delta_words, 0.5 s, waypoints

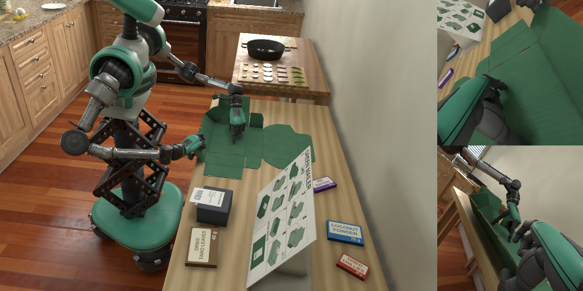R -43 895 1248, 42 77 48, 50 -64 59, 34, tips 15 13 109, 15 80 110, 6 44 74, -10 40 66, -21 39 59. L 117 923 1413, 1 100 0, -9 0 100, 74, tips 15 14 122, 15 -107 123, 6 -43 74, -10 -40 66, -21 -39 59. Base. Camera 935, 3 57 82, 100 -5 0

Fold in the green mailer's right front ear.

R right 64 up 25 away 10 tipaway 1 ccw 7t500500500i499500500m500500500r500500500l500500500 L down 15 away 1 tipleft 1 close 15t498491503i500500500m500499501r500500500l499500501 B500500500
